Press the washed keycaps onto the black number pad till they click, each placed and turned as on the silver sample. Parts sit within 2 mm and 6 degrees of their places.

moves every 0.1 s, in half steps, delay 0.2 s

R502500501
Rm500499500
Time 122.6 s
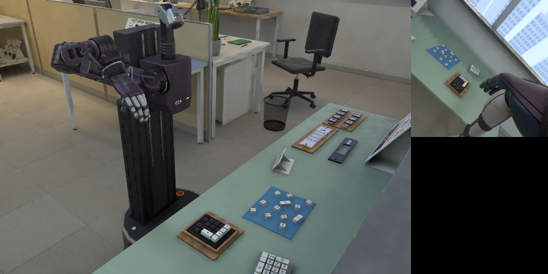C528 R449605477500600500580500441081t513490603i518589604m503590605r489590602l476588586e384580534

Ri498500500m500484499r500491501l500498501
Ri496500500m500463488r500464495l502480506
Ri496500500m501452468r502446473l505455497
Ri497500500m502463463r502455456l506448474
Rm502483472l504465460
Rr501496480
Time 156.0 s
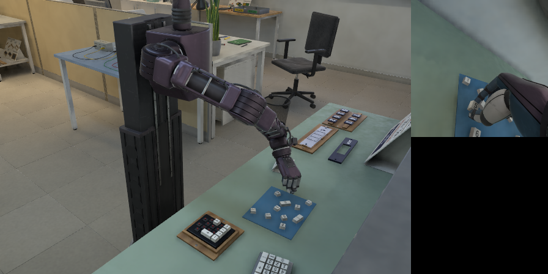C528 R574680489501600496539496408006t513525605i513550606m506537560r492534553l482533548e530597471

R494456491500498500500e503454481
R476448470500492500500e492440457
R458456447500484500500e474444433
R435470423499478502500e452450412
R421484412499476502500t501504499m500500499r500500499e436460407
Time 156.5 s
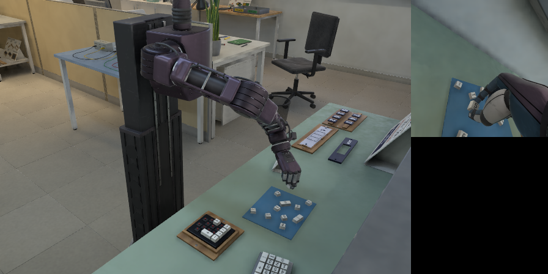C528 R570672483502600496544496410006t513525605i513550606m506537560r492534553l482533548e528587463

R408494410500474500500e425464409
R400498415502476501500e409472408
R395498423502478501500e381500407
R391500430500480500500e347522405
R385500438500482500500e326532419
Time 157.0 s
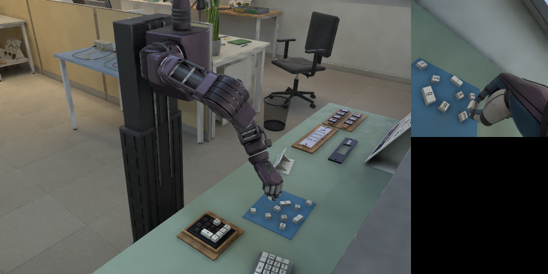C528 R548670462502600497562497422006t513525605i513551606m506537559r492534552l482533548e506580440

R381500445499484502500e310534440
R383500453499486502500e307528464
R386506463500488500500e319522489
R400512474500490500500e348514504
R419518481498494499500e384512514
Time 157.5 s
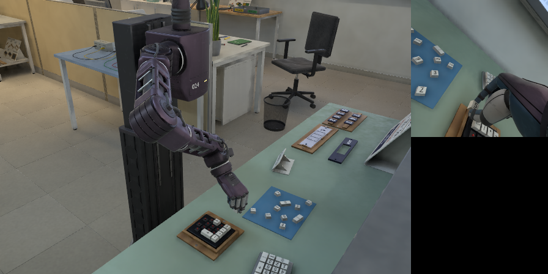C528 R519670449502600498572497431006t513525605i513551606m506537559r492534552l482533548e462587427

R448528488e428516513
R473530494500498500500e470516509
R491524499e492512505
hold
hold
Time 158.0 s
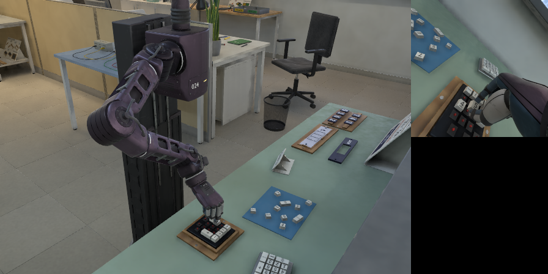C528 R506676446502600497575496434006t513525605i513551606m506537559r492534552l482533548e446591430

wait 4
R503500502
hold
hold
hold
R500504500500498500500
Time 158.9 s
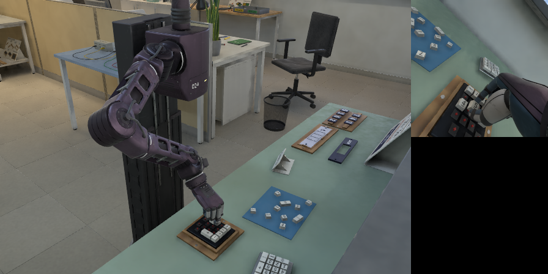C528 R507676446503600497575496433006t513525605i513551606m506537559r492534552l482533548e446591430

R498508499
R498512499500498500500
R502512501
R502510501
R502506501t501503499i500497499
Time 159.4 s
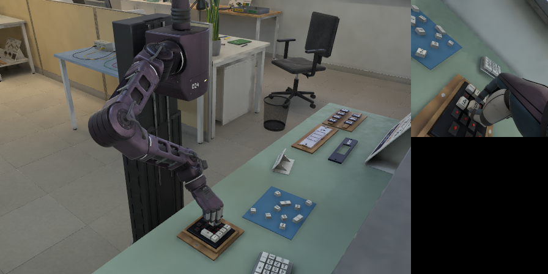C528 R506678445503600498575496434006t513525605i513551606m506537559r492534552l482533548e447592430

Rt500501500i500499500
Rt500499500i500501500
Rt500497500i500503500
Rt500495500i500505500
Rt500494500i500508499m500500501r500500501l500500501
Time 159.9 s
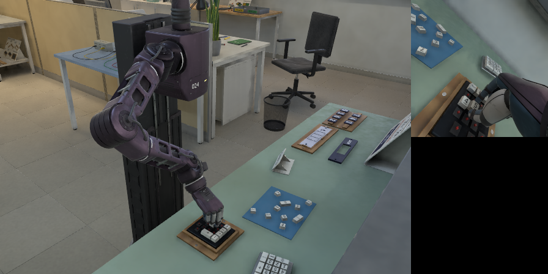C528 R507679445503600498575496434008t513524605i513552606m506537559r492534552l482533548e447592430

Rt499498500i499505500m500500502r500500502
Rm500500503
Rm500500502l500500501
R501500503r500500501
Ri500499499
R501494503
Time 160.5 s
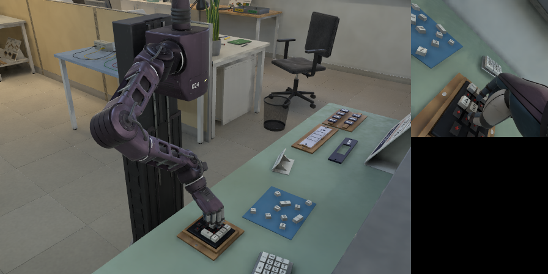C528 R507679445503600498575496434015t513521605i512558606m506537562r492534554l482533549e447592430

R499488502r500500501
R497486505506500506500e480492501
R495488508510500514500
R489492514515500517500
R485494516514500516500
R488496511510500511500
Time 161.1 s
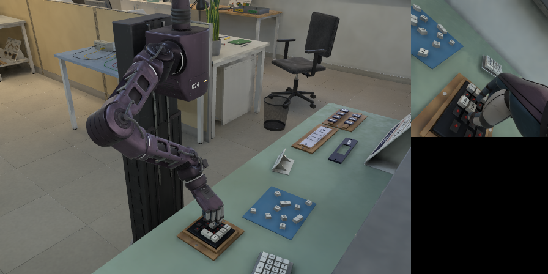C528 R505677446497600502575504434014t513521605i512557605m506537562r492534555l482533549e445591430

R496498507
hold
hold
hold
R500504500
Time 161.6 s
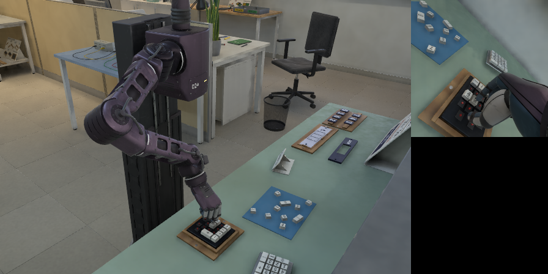C528 R503676449491599508575512435014t513521605i512557605m506537562r492534555l482533549e444590430

R500508500
R500510500
R502508501
R501510503
R499516502
hold
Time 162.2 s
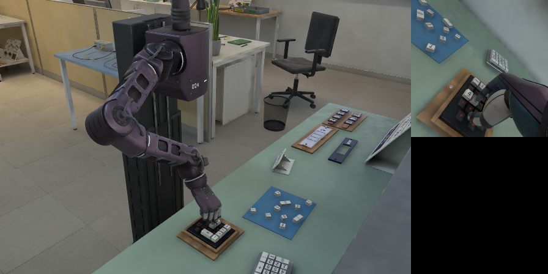C528 R503678448491599507575511435014t513521605i513556605m506537562r492534555l482533549e445590430

hold
Ri500503502
Ri500504502
hold
R497508505i500505502
R497498505i500505502
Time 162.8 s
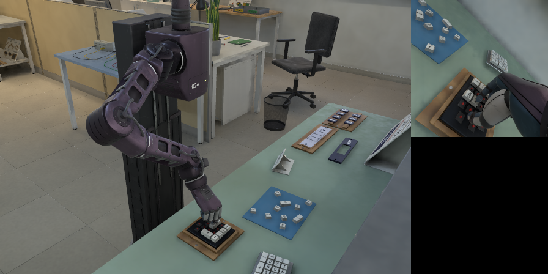C528 R504678448492599507575510435013t513521605i513555605m506537562r492534555l482533549e445591430

R501482506499498502500i500505502
R509466508497494498500i500504501
R525460521494486494500i500500499
R546466536494474491500i500497499
R569478551494460491500i500497499e551508490
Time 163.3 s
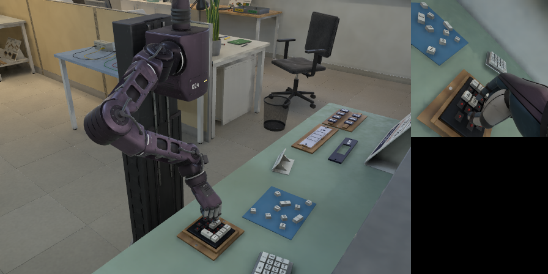C528 R504674449493600506577509437016t513521605i513561607m506537562r492534555l482533549e443589430

R586488562495450490500e573512490
R597494572497444491500
R599498575498442489500
R600500574498442492500
R602500575499440494500e609500508
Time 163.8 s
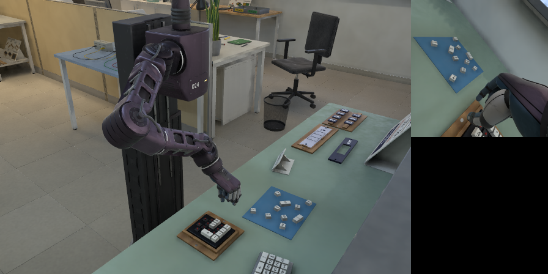C528 R524670463500600499595500470014t513521605i513558606m506537562r492534555l482533549e462593428

R603500573499440497500e621486516
R603500573501442498500e624476525
R598502570502444501500
R592506568500448500500
R578518560500454500500
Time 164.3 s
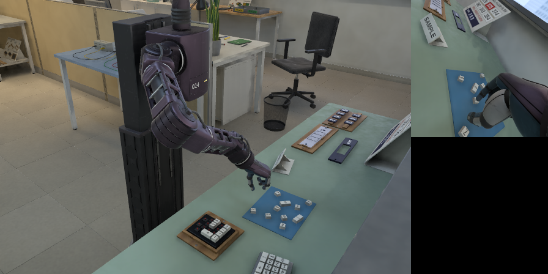C528 R549670481503600500598497521014t513521605i513558606m506537562r492534555l482533549e491590433

R559534545500466500500
R536542525501478498500
R514542511
R504532505
hold
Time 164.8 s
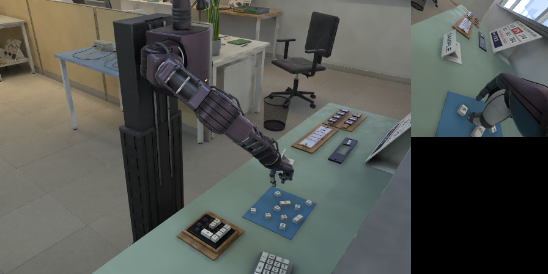C528 R565677492503600502587497550014t513521605i513558606m506537562r492534555l482533549e508591443

hold
hold
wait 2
R499500502
R498500503
R496500502
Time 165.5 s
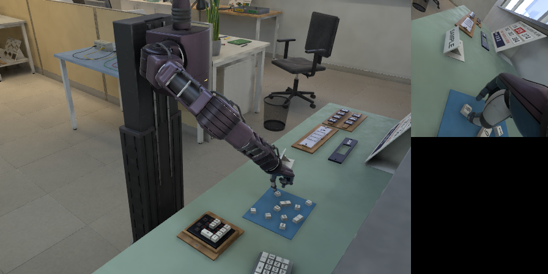C528 R565680492503600502587496550014t513521605i513558606m506537562r492534555l482533549e508593444

hold
hold
hold
R501510503
R500522504499502502500
R500526504
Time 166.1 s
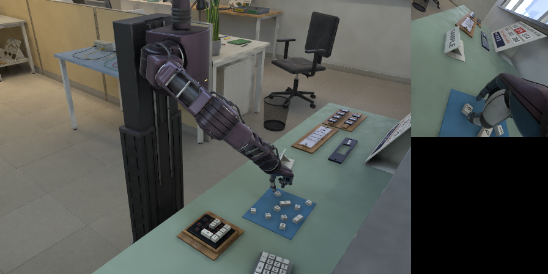C528 R565681492503600502587496550014t513521605i513558606m506537562r492534555l482533549e508594444

R498522503
R501514503
hold
R501502503
hold
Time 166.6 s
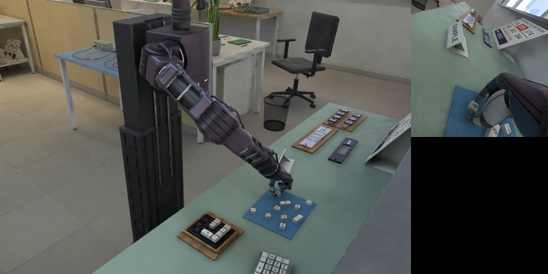C528 R564686492502600501587497549014t513521605i513558606m506537562r492534555l482533549e508598445

Rt500506500i500494500
hold
R499500502i500493500
Rt500505500i501493500
Rt500503500i500498500
Rt500503499i501495498r500500499
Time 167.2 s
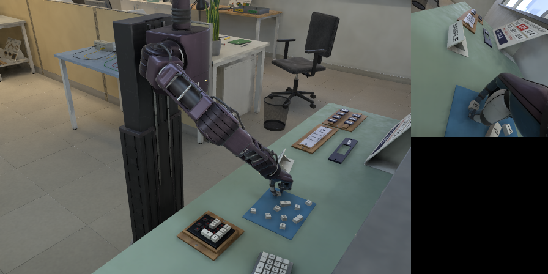C528 R564686492503600501587497549007t513526605i513552606m506537562r492534555l482533549e508598445

R499498502m500500499r500500498l501500499
R499492502m500500498
R501486503i500497499l500500498
R501480503
R501480503
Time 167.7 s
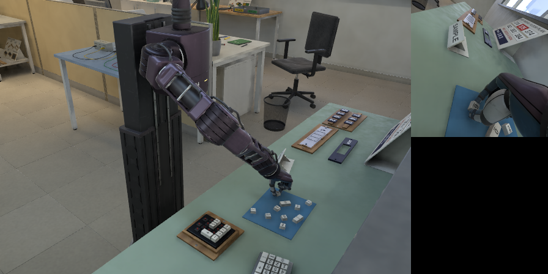C528 R564685492503600501587497549006t512525605i513550605m506537561r492534554l482533549e508597445

R499478502
R499484502
hold
hold
hold
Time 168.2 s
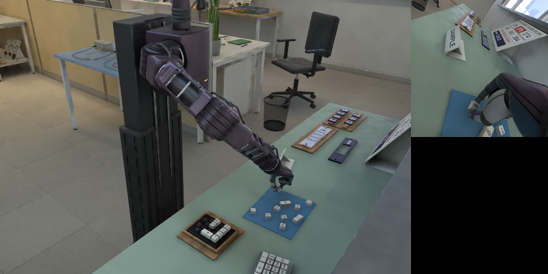C528 R564681492503600501587497549006t512525605i513551605m506537560r492534554l482533547e508594444

R501498503
Re484520495
Re472530489
Re464540489
Re462544492
Re460550496
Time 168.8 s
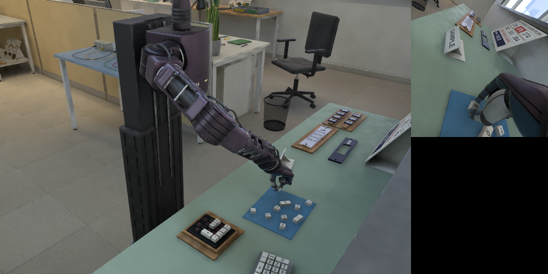C528 R564680492503600501587497549006t512525605i513551605m506537560r492534554l482533547e504598442

Re457556501
Re456556505
Re457558511
R499500502499500497500t501504499m500500499r499500499e457560515
Re458562521
